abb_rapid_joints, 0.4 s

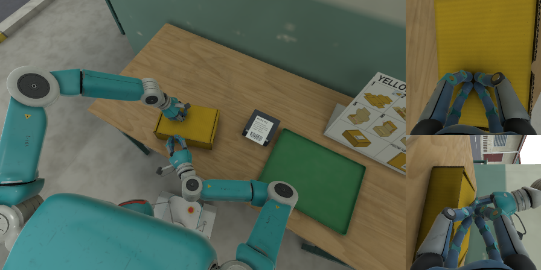R joints 52 33 -78 131 -20 -69 123, 405 22 923, 78 59 -21, 55 -48 69, 11, tips 0 -12 124, 12 0 123, 0 12 123, -12 0 123. L joints 113 34 -118 87 125 -33 102, 525 34 896, 16 -34 -93, -71 -69 13, 9, tips 0 11 123, 11 0 123, 0 -11 123, -10 0 122. Torso joints 394. Base. Camera 178 -185 1632, 36 14 -92, 27 -96 -4
T_ROB_R: MoveAbsJ [52.4,33.1,-77.9,131.2,-19.8,-69.0,122.9], vmax, fine, tool0;
T_ROB_R: g_MoveTo 10.8;
T_ROB_R: Set_thumb [0.0,-12.1,123.5];
T_ROB_R: Set_index [11.8,0.0,123.0];
T_ROB_R: Set_middle [0.0,12.1,123.1];
T_ROB_R: Set_ring [-11.9,0.0,123.3];
T_ROB_L: MoveAbsJ [112.7,33.7,-117.6,87.4,124.7,-33.5,101.7], vmax, fine, tool0;
T_ROB_L: g_MoveTo 8.8;
T_ROB_L: Set_thumb [0.0,11.3,123.0];
T_ROB_L: Set_index [11.5,0.0,123.1];
T_ROB_L: Set_middle [0.0,-10.9,122.7];
T_ROB_L: Set_ring [-10.2,0.0,122.2];
Set_torso [393.7];
Set_base [0.0,0.0,0.0];

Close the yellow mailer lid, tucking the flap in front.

T_ROB_R: MoveAbsJ [54.1,33.9,-76.4,133.8,-16.9,-71.0,121.9], vmax, fine, tool0;
T_ROB_R: g_MoveTo 25.6;
T_ROB_R: Set_thumb [0.0,-21.1,123.5];
T_ROB_R: Set_index [20.8,0.0,123.0];
T_ROB_R: Set_middle [0.0,21.1,123.1];
T_ROB_R: Set_ring [-20.9,0.0,123.3];
T_ROB_L: MoveAbsJ [113.8,34.9,-116.6,87.9,125.5,-35.2,101.7], vmax, fine, tool0;
T_ROB_L: g_MoveTo 31.1;
T_ROB_L: Set_thumb [0.0,24.3,123.0];
T_ROB_L: Set_index [24.0,0.0,123.1];
T_ROB_L: Set_middle [0.0,-28.5,123.9];
T_ROB_L: Set_ring [-41.6,0.0,127.0];
